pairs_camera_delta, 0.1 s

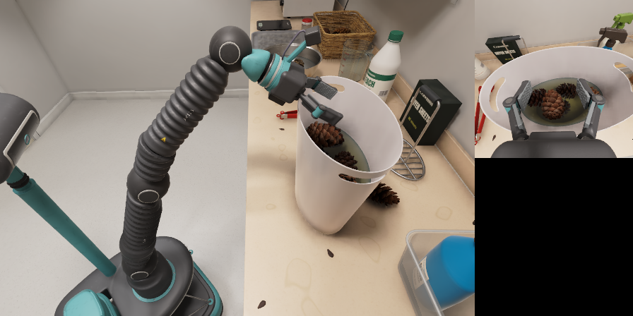R 196 -107 518, 89 40 21, -16 71 -69, 80. Camera 1494, -5 -71 -71

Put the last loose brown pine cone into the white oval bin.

position x=+0 y=+0 z=+0 grip=+8
